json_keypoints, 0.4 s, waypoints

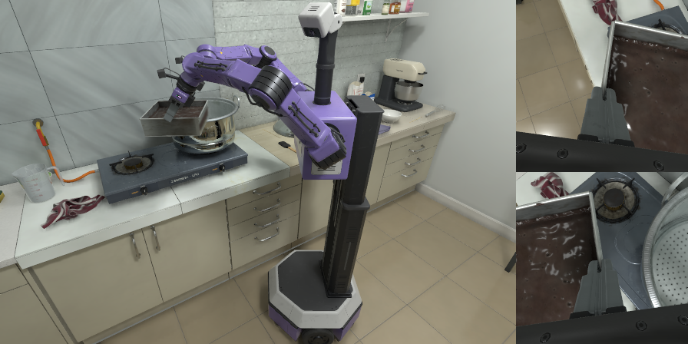R 622 -137 418, 58 1 -82, 1 -100 -1, 3. L 620 77 420, 58 1 -81, 1 -100 0, 3. Base. Camera 280 1065 779, 2 -86 -52, -100 -1 -1
{"right": {"points": [552.4, -137.9, 516.2, 621.7, -125.5, 418.3, 621.9, -148.2, 418.2]}, "left": {"points": [549.8, 76.8, 517.3, 619.8, 66.1, 419.7, 619.6, 88.8, 419.7]}, "base": [0.0, 0.0, 0.000]}

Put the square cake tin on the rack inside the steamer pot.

{"right": {"points": [545.6, -137.5, 520.3, 615.5, -127.0, 422.8, 615.7, -147.4, 422.9]}, "left": {"points": [542.8, 76.2, 521.2, 613.7, 67.8, 424.2, 613.4, 87.8, 424.4]}, "base": [16.8, 0.0, -0.012]}
